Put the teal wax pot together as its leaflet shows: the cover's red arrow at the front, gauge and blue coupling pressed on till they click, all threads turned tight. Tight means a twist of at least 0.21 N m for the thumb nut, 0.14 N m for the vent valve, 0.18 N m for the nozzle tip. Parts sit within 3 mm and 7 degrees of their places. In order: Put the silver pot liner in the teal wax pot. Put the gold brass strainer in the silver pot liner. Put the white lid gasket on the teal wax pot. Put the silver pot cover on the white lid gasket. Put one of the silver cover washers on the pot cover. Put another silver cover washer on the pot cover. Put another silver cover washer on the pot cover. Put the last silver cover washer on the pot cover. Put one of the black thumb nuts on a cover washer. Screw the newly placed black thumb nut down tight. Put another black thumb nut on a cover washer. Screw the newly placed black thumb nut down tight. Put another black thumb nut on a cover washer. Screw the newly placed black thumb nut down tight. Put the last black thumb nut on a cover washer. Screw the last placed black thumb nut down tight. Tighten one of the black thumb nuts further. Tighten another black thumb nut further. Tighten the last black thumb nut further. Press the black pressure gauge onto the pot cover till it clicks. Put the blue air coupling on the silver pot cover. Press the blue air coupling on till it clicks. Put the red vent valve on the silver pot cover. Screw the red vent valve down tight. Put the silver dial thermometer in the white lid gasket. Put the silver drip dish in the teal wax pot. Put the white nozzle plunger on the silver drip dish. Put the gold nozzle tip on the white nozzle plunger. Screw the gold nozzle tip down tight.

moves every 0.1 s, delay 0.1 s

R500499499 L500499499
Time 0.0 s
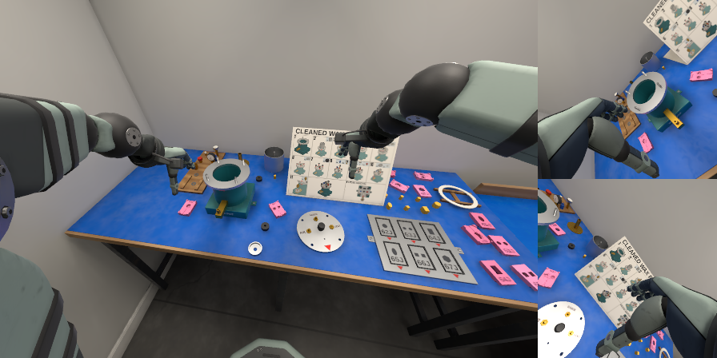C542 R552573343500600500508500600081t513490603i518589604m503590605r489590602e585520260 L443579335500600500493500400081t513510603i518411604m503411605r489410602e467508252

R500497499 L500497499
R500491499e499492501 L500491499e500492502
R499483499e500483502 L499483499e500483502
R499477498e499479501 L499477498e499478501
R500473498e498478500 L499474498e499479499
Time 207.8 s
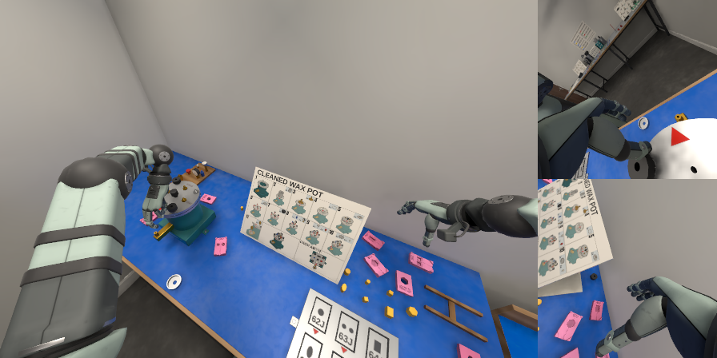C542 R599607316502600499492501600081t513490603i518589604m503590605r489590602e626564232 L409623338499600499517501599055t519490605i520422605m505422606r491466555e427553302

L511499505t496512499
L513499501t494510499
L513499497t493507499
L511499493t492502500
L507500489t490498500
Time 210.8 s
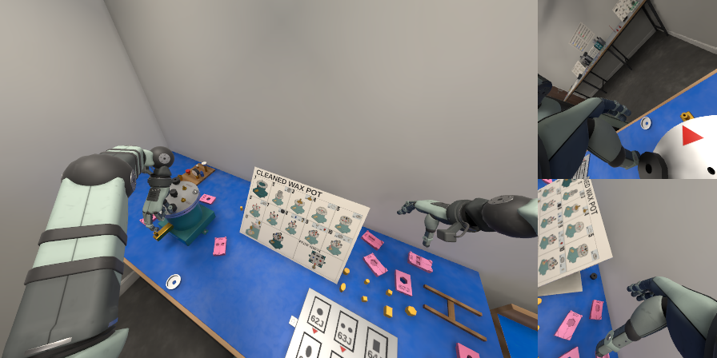C542 R598607316501600499492501600081t513490603i518589604m503590605r489590602e625564233 L409623335499600499518501598051t501485602i520422605m505422606r491466555e429552303

L500502512t516512502
L506502510t511516501
L511502507t505519500
L514501502t499517499
L513499496t497514499
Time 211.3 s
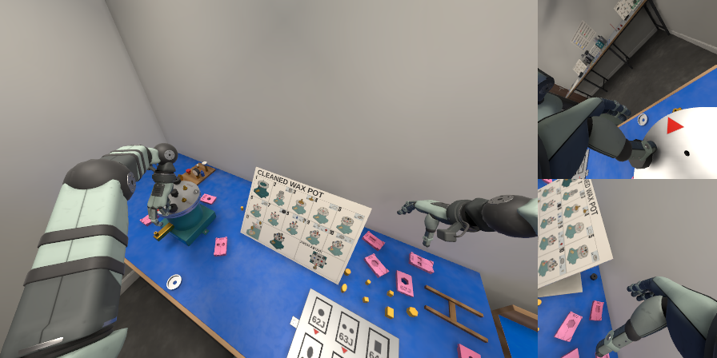C542 R599607316502600499492501600081t513490603i518589604m503590605r489590602e626564232 L412624339499600499517501599061t525496604i520422605m505422606r491466555e428554302

L510499492t495509499
L507500489t493503500
L503500487t491498501
L497500486t490493502
L492500486t490488502
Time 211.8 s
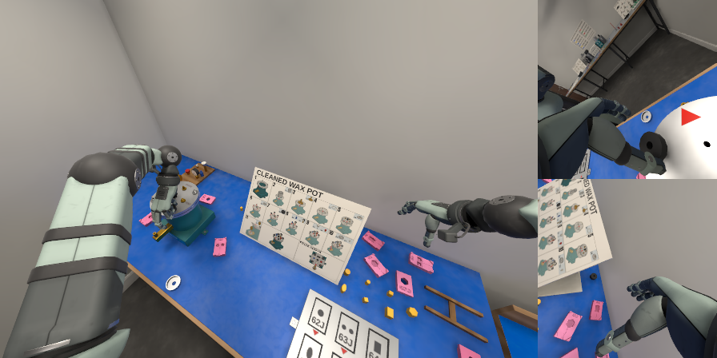C542 R598607316501600499492501600081t513490603i518589604m503590605r489590602e626564231 L415624336499600499517501599078t519513602i520422605m505422606r491466555e432551301

L487500488t492485502
L484500492t499484501
L483501499t505487501
L485502505t511490501
L489502509
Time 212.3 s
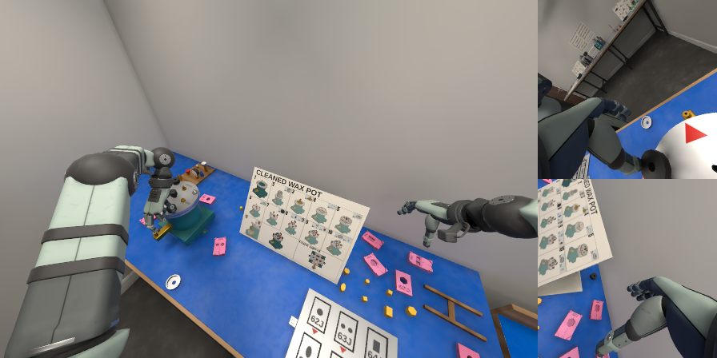C542 R598607316501600499492501600081t513490603i518589604m503590605r489590602e625564233 L410624334500600499518501598060t496495601i520422605m505422606r491466555e430551302

L492502510t518499503
L496502511t522506504
L499502510t525512504
L502502508t527518504
L505503505t529524503
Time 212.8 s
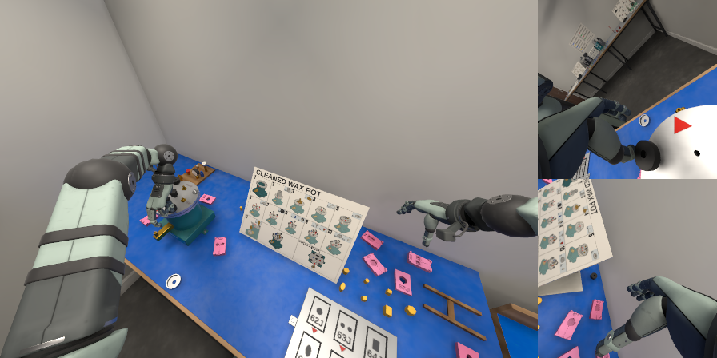C542 R598607317501600499492501600081t513490603i518589604m503590605r489590602e625563234 L411623339499600499519501598043t498478601i520422605m505422606r491466555e426555304

L506503502t530528501
L505502500t529530499
L504497499t529529496
L500493501t523518495
L496493507t513506496
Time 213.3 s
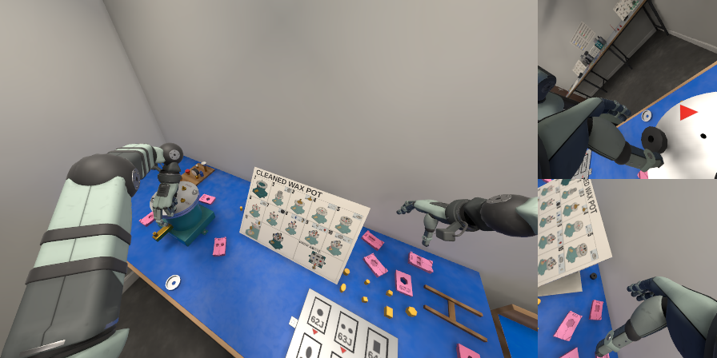C542 R598607316502600498492502600081t513490603i518589604m503590605r489590602e625563232 L416622338499600499518501598075t528509602i520422605m505422606r491466555e430552302

L493495513t491493503
L492497517t486488504
L493499515t484488504
Lt488492502
L499500500t491496501
